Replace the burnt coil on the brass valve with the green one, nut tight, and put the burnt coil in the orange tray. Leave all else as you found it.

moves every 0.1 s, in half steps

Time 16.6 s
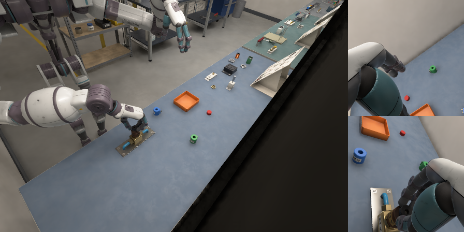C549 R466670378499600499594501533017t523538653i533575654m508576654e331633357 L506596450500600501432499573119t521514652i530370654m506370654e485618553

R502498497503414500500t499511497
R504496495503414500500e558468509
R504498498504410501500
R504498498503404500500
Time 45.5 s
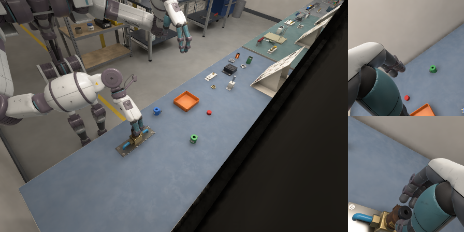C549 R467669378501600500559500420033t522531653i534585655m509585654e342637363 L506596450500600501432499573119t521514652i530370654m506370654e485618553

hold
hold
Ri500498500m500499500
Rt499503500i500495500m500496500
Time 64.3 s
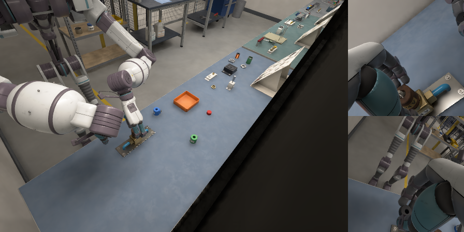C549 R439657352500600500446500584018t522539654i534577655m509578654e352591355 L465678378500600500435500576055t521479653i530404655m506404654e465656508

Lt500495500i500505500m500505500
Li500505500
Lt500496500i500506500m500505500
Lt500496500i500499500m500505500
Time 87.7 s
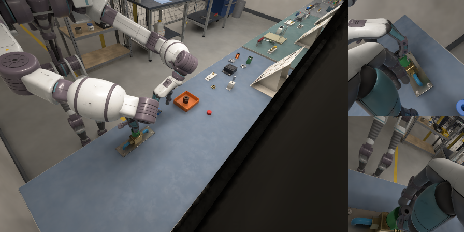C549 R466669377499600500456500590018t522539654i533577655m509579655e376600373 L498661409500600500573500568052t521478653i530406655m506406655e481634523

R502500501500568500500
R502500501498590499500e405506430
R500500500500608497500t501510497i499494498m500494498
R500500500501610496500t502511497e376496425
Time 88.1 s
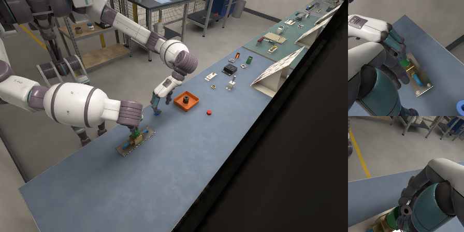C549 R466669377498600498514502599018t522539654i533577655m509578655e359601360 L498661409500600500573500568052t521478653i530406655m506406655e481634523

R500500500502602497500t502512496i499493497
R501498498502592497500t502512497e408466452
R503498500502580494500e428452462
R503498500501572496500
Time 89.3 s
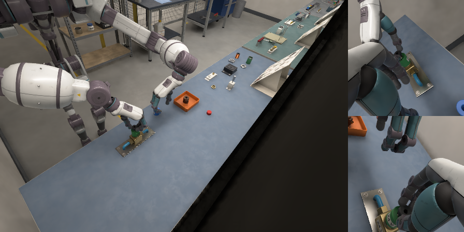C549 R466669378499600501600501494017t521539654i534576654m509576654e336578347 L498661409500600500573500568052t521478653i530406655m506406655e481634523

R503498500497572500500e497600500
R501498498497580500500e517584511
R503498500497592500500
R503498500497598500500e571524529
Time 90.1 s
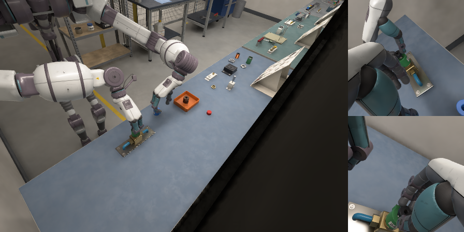C549 R467669378501600500560500420017t521538654i533575654m509576654e346596352 L498661409500600500573500568052t521478653i530406655m506406655e481634523

R500500500500500500500
R500500500
hold
hold
R500500500500500500500t504514496i499495499m500497499
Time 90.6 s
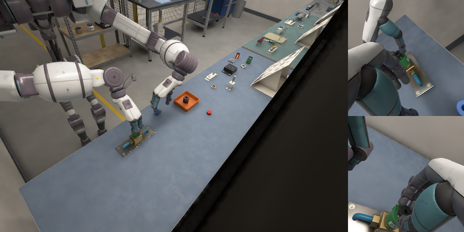C549 R466669378501600501560500420017t521539654i533575654m509576654e345596352 L498661409500600500573500568052t521478653i530406655m506406655e481634523

hold
hold
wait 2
R501500498t502506498i499497499m500498499
R501500498499498504500t500501500i500501500m500499500
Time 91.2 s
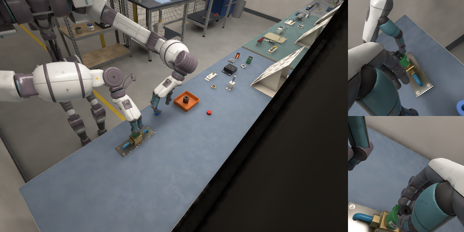C549 R466669378502600501560499420017t521539653i533576654m509577654e345596352 L498661409500600500573500568052t521478653i530406655m506406655e481634523

R501500498499496504500t500499500m500501500
R501500498499494502500i500501500
R500500500500492500500i500501500m500502500
R498500499500482500500t501500500i500502500m500502500
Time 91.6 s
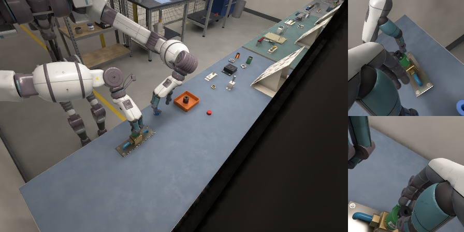C549 R467669378500600500563500422021t520536654i533577654m509578655e345596351 L498661409500600500573500568052t521478653i530406655m506406655e481634523

R500500497500454500500t501496500i500505500m500506500e467490484
R500500497502428501500t501493499i500507500m500508500
R500500497502418501500t500493499i500505500m500505500e449478478
R498500496501422498500t500497499m500501500e459468484
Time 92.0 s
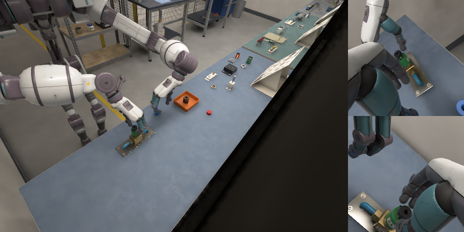C549 R467669378499600499590501456034t521531653i533584654m509586655e337593348 L498661409500600500573500568052t521478653i530406655m506406655e481634523

R500500497501426498500t500501500
R500500500503430500500
R498500499503436500500
R501498496504440498500e494504498
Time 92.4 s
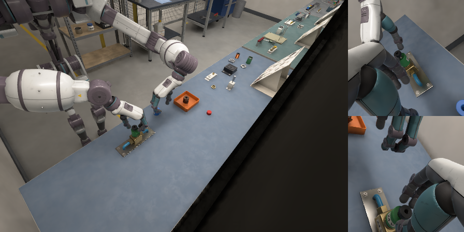C549 R466669378499600498600501504033t522531653i533584654m509585655e333589346 L498661409500600500573500568052t521478653i530406655m506406655e481634523

R501498498504440498500
R501500498503440500500e511524506
R500502500502440501500
R502500501502438501500e526540512
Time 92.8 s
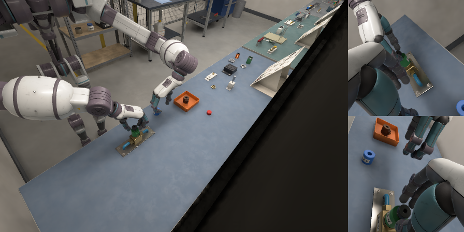C549 R466669377500600499589500545033t522531653i533584654m509585655e335593347 L498661409500600500573500568052t521478653i530406655m506406655e481634523

R502502501502436501500
R502502501502432501500e549538522
R500500500502420501500
R502500501502408501500e590522547
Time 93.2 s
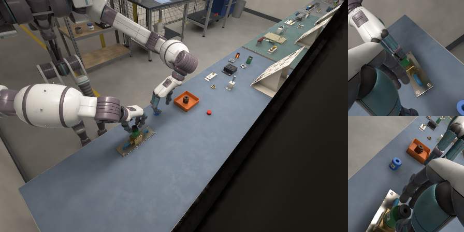C549 R466669377501600499557500582033t522532653i533584654m509585655e344602352 L498661409500600500573500568052t521478653i530406655m506406655e481634523

R502502501502396501500
R503500502500388503500e630496577
R502504504499380504500
R502500504498378503500e634478598
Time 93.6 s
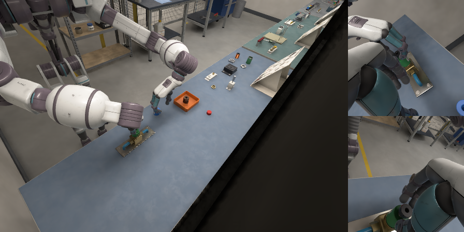C549 R467669377502600501483500599033t522532653i533584654m509585655e367603366 L498661409500600500573500568052t521478653i530406655m506406655e481634523

R502498504499410504500
R500496503498458506500
hold
hold
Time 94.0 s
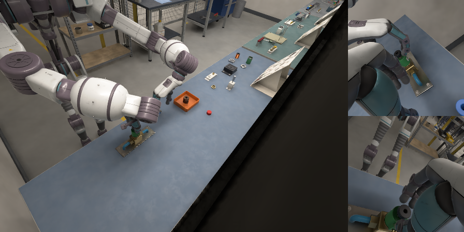C549 R467669378500600501446499584033t522532653i533584654m509585655e379601376 L498661410500600500573500568052t521478653i530406655m506406655e481634523

hold
hold
hold
R502500501
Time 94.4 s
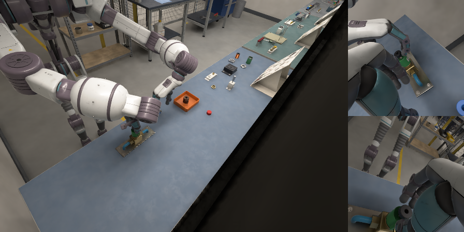C549 R467669377499600500446500584033t522532653i533584654m509585655e379601376 L498661409500600500573500568052t521478653i530406655m506406655e481634523

R502500501
hold
hold
hold
Rt500502500i500498500m500497500
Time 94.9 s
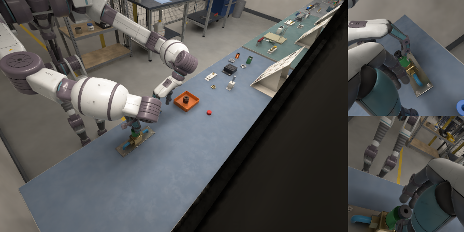C549 R467669377499600500446500584033t522532653i533584654m509585655e379601377 L498661409500600500573500568052t521478653i530406655m506406655e481634523

Rt500504500i500496500m500495500
R498500499498502499500t500504500i500496500m500495500
Rt500504500i500496500m500495500
R498500499500504500500t500503500i500496500m500495500
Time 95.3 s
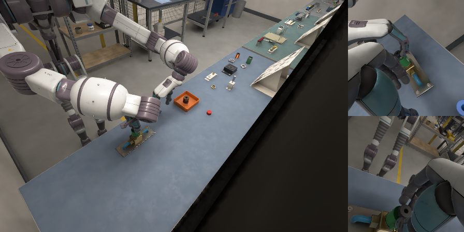C549 R467669377500600499447501585023t522536653i533580654m509579655e379600376 L498661409500600500573500568052t521478653i530406655m506406655e481634523

R500500500502506501500t500503500i500496500m500495500
R500500500500508500500t500504500i500496500m500499500
R500500500500516500500t499500500i501500500m500498499
R500502500500546500500t500504499i500499499m500497498e456506462
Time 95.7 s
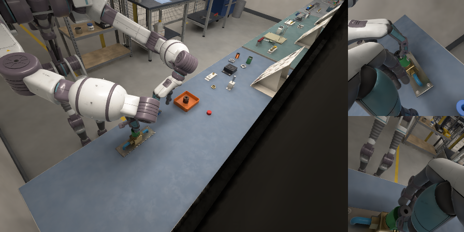C549 R467669377499600499453500588020t521537654i534577655m509577655e377601374 L498661409500600500573500568052t521478653i530406655m506406655e481634523

R501502498501576498500t501508498i499497499m500495498
R498500496501600498500t501509498i499496499e392512417
R497500498501612498500t502510498i499495499m499495499
R496498499501610498500t502511497i499494498e374500424
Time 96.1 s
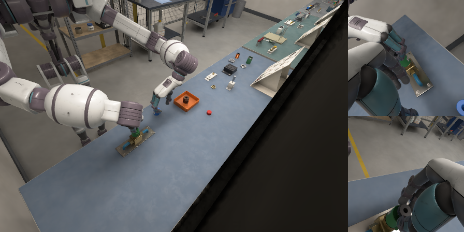C549 R467669377498600498515502599018t521538653i534578655m509575654e359603360 L498661409500600500573500568052t521478653i530406655m506406655e481634523

R497498500501602496500
R499498502501592496500t503510497e404470451
R499498502501580496500m500496498e427456464
R499498502501570496500
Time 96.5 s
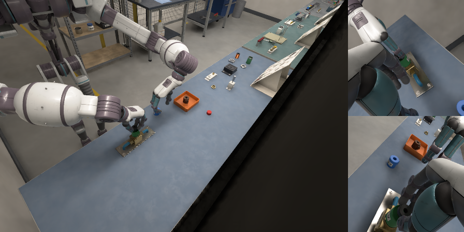C549 R467669377498600499573502568017t521538653i534578654m508574654e341597350 L498661409500600500573500568052t521478653i530406655m506406655e481634523

R499498502502566497500e460446480
R500496503502564497500
R500496503500560497500
R500496503498556499500e492454497
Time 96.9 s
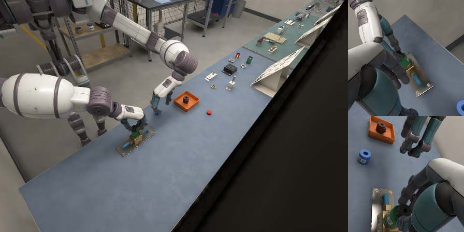C549 R466669377499600500596501529017t521538653i534577654m508574654e335585347 L498661409500600500573500568052t521478653i530406655m506406655e481634523

R499498504498554499500e491494498
R501498506498556499500e488536496
R502498504498566499500e490572500
R502498504498574499500e500602507
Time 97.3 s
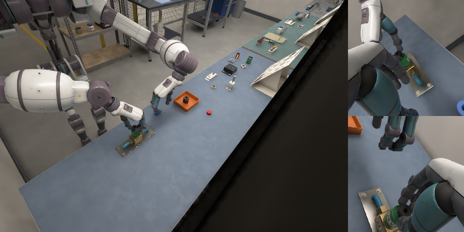C549 R466670378499600501599501488017t520538653i534577654m508574654e333591346 L498661409500600500573500568052t521478653i530406655m506406655e481634523

R502496504498580499500e514612518
R504498505497592500500
R504498505497602500500
R504496505494580501500t504511497i498494498m500498499
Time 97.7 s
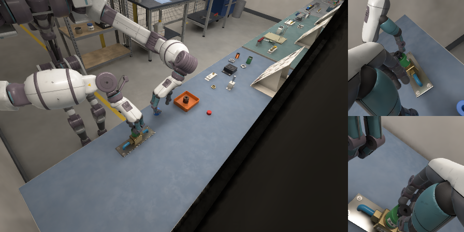C549 R466669378500600502573501431017t520538653i534577654m508574654e339607351 L498661409500600500573500568052t521478653i530406655m506406655e481634523

R505496504494540501500
hold
hold
R500500500500500500500
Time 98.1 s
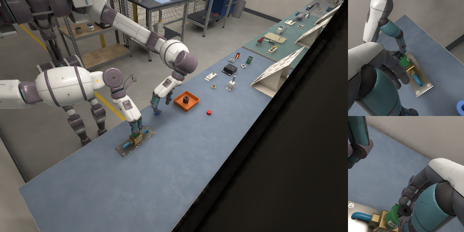C549 R466669378500600500560500420017t520538653i533577654m508574654e344609353 L498661409500600500573500568052t521478653i530406655m506406655e481634523

R500500500
hold
hold
R500500500
